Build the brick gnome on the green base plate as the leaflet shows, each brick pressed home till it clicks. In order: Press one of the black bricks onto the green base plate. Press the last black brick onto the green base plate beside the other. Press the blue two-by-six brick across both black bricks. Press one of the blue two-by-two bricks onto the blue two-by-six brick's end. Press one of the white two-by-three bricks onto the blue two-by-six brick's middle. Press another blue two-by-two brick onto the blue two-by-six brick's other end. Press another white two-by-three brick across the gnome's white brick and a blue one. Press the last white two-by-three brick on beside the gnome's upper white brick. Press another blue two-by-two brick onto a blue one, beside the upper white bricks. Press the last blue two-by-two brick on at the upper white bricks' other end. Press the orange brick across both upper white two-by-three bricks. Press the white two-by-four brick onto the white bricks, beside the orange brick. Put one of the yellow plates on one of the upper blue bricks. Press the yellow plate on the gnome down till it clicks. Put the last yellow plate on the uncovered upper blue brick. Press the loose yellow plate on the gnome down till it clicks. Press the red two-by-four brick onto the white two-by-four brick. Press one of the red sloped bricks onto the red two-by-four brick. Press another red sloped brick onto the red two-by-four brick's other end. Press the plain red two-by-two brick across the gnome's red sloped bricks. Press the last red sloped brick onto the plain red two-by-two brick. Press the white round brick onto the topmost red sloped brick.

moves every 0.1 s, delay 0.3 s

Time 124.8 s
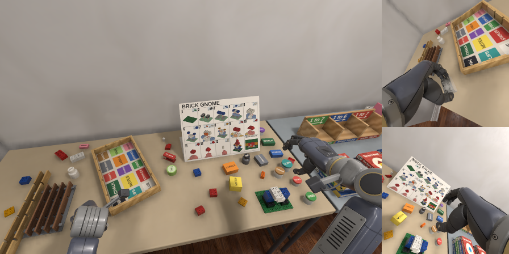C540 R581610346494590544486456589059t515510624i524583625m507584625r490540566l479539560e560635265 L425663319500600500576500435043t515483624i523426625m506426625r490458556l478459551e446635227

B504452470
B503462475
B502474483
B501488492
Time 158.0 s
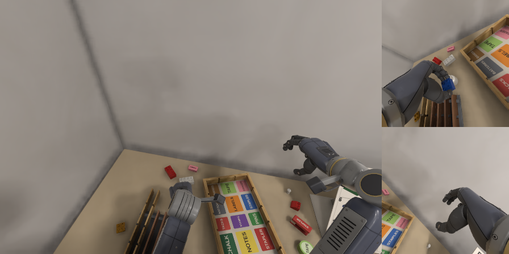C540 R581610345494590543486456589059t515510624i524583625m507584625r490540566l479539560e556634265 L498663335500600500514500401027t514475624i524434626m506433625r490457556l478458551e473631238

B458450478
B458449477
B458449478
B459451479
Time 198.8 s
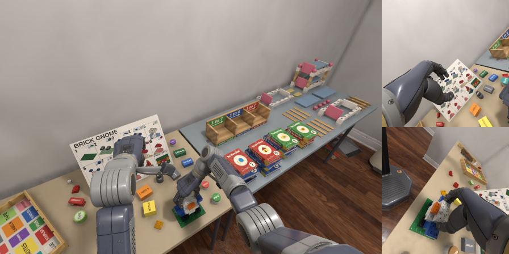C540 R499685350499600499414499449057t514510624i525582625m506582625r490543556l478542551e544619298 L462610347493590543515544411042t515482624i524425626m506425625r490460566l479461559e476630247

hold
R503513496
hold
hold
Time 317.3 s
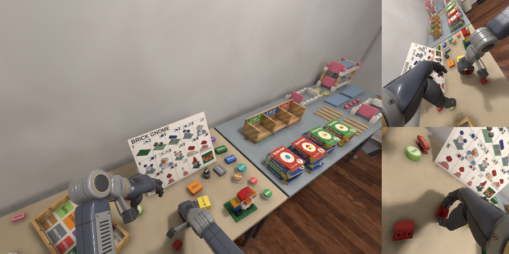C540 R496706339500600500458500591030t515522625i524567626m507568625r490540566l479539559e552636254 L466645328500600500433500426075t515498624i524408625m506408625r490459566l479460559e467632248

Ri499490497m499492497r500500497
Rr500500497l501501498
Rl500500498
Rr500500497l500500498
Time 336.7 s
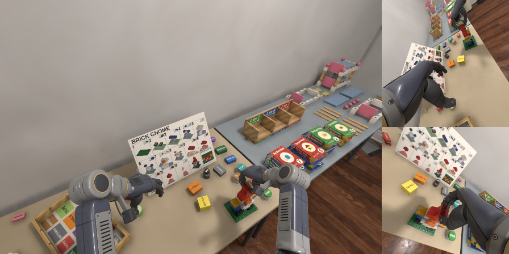C540 R559668356497600500452498588025t514527624i524567625m507567624r490543556l478542551e554635264 L466645328500600500433500426075t515498624i524408625m506408625r490459566l479460559e467632249

hold
R500506498499500500500t504530489i498485496m499486495
R500501499500500500500t501511498i500495499m500495499
R500500500t500499500i500501500m500501500
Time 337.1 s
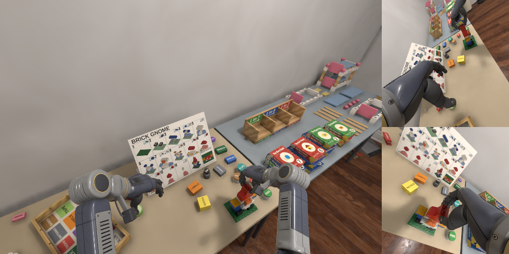C540 R559668356497600499452499588025t514527624i523567625m506567624r490543556l478542551e554635265 L466645328500600500433500426075t515498624i524408625m506408625r490459566l479460559e467632249

R500500500501500500500t500498500i500502500m500502500
Rt500498500i500503500m500503500
R499498499t500497500i500504500m500504500
R499488499t500493499i500506500m500506500r500500503l501498502
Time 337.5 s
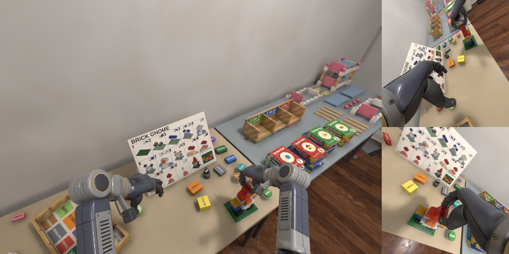C540 R559668356497600499452499588029t514525624i523568625m506568625r490543556l478542551e554635264 L466645328500600500433500426075t515498624i524408625m506408625r490459566l479460559e467632249

R499478500t500495500i500504500m500504500r500499504l500498506
R496472505500504500500t501497500r500498507l500499504
R493471510500509500500r500499504l500499502
R490471516500513499500r499501503l500500502
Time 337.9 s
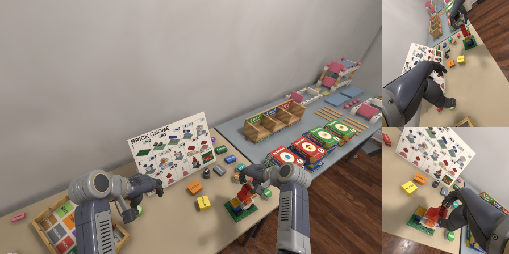C540 R559665356497600500452498588040t514520624i523574625m506574625r490542558l479540552e554635264 L466645328500600500433500426075t515498624i524408625m506408625r490459566l479460559e466632248

R487474520500516499500t500501500r500500502
R486477521500517499500r500500502
R487479519500515499500l501500502
R490482516500512500500r500500502
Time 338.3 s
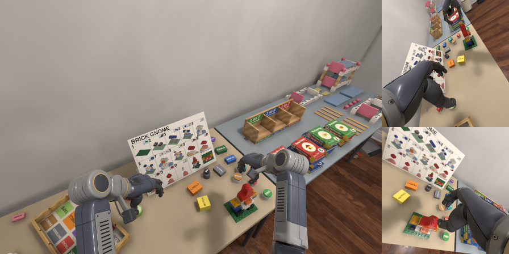C540 R556653361498600501465499594042t515518624i523575625m506575625r490542563l478539557e554634269 L466645328500600500433500426075t515498624i524408625m506408625r490459566l479460559e466632248

R492487513500508500500r500499501
R495493507500504500500r500499501
hold
hold
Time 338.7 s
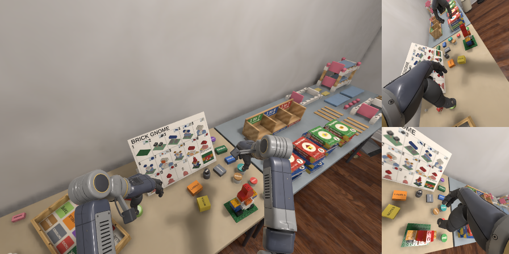C540 R551644370498600501485499599041t515519624i523575625m506575625r490541565l479539559e553631276 L466645328500600500433500426075t515498624i524408625m506408625r490459566l479460559e467632248

hold
hold
hold
B503508507
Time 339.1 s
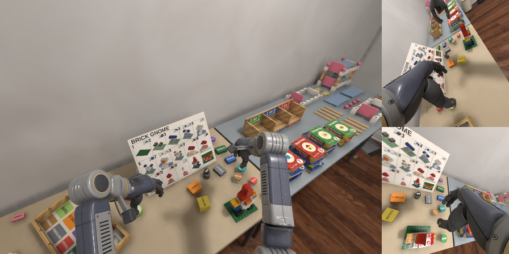C540 R550643371498600501488499599041t515519624i523575625m506575625r490540566l479539559e552631278 L466645328500600500433500426075t515498624i524408625m506408625r490459566l479460559e466632248

B508522519
R496499499 B512537531
B515547539
B516552543
B516550542
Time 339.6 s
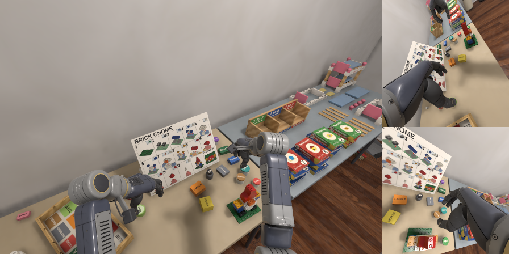C540 R549644371497600501488499599041t515519624i523575625m506575625r490540566l479539559e548631279 L465645328499600500432499426075t515498624i524408625m506408625r490459566l479460559e463632249

B513542535
B509529525
B504513512
B504507508
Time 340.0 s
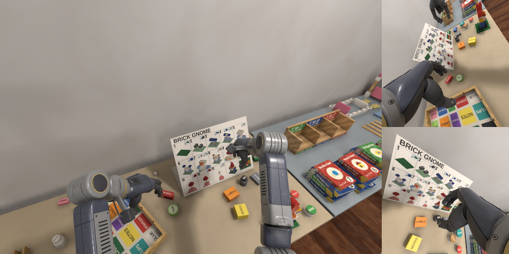C540 R550643371499600500487499599041t515519624i523575625m506575625r490540566l479539559e554631277 L467646327501600500433500426075t515498624i524408625m506408625r490459566l479460559e468632247

B510515515
B518530528
B523542538
B526548543
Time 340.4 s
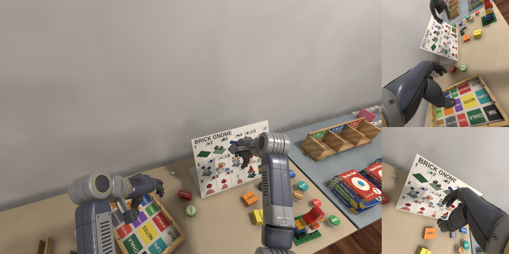C540 R551643371499600501488499599041t515519624i523575625m506575625r490540566l479539559e553631278 L467645328500600500432500426075t515498624i524408625m506408625r490459566l479460559e467632248

B526547542
B523540536
B516529526
B508514514
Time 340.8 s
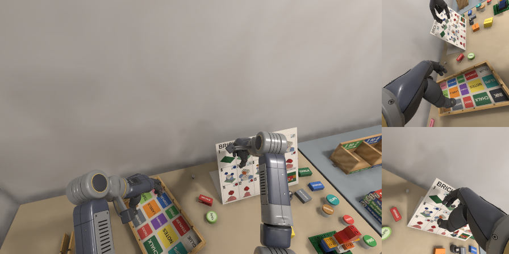C540 R549644371498600500487499599041t515519624i523575625m506575625r490540566l479539559e551631278 L465645328500600500433500426075t515498624i524408625m506408625r490459566l479460559e466632248

hold
hold
hold
hold
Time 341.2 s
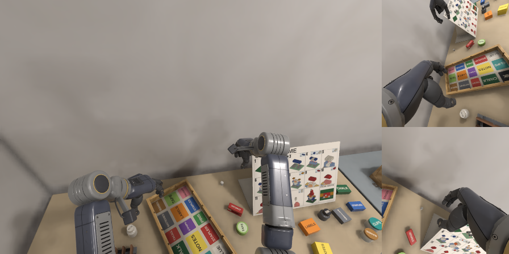C540 R552643370499600501488499599041t515519624i523575625m506575625r490540566l479539559e555631277 L468645327501600500432500426075t515498624i524408625m506408625r490459566l479460559e469632247

hold
hold
hold
hold
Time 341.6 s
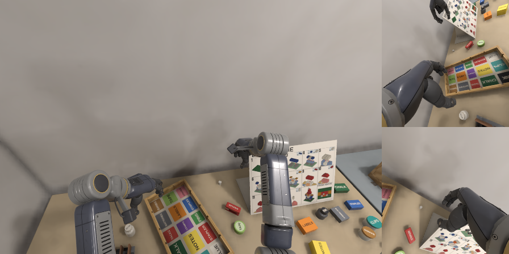C540 R550644371498600501488499599041t515519624i523575625m506575625r490540566l479539559e551631279 L466645328500600500433500426075t515498624i524408625m506408625r490459566l479460559e465632249

hold
R499500500
R491501509500501500500t500505500i500495500m500496500
R484504517500502500500
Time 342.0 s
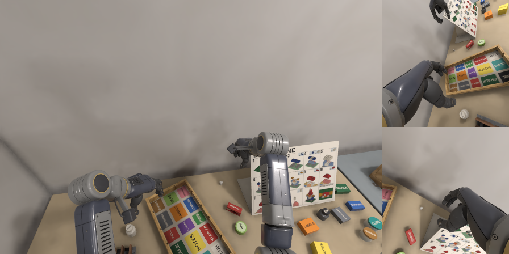C540 R550643371498600501487499599041t515519624i523575625m506575625r490540566l479539559e552631278 L466645328500600500433500426075t515498624i524408625m506408625r490459566l479460559e467632248

R483513520500504500500m500496500
R487522519500506499500t500507499i500497500m500497500r500500499
R489531517500507499500t500501500i500499500m500499500r499500500
R491540515501509500500t500506499i500496499m500497499r500500499
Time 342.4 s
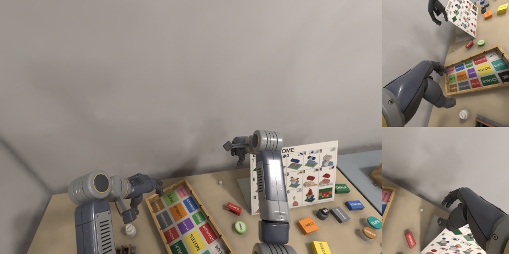C540 R547644375498600500489499599034t515522624i523571625m506572625r490540566l479539559e551630281 L466645328500600500433500426075t515498624i524408625m506408625r490459566l479460559e466632248

R492546511501511500500t500497500i500501500m500500501r500500501
R494550507500511500500m500501501
R496551505500511499500t500496501
R498551503501511499500
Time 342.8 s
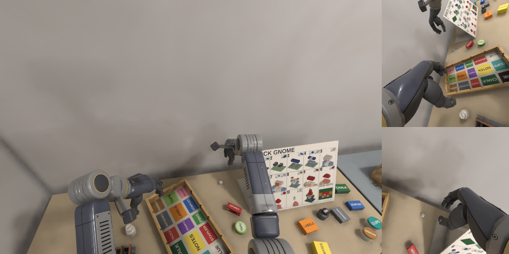C540 R542658383499600500500500600027t515527624i523568625m506569625r490540566l479539559e549629282 L466645328500600500433500426075t515498624i524408625m506408625r490459566l479460559e466632248

R498548501501510500500
R499544500500508500500
R499534500500505500500
R500524499
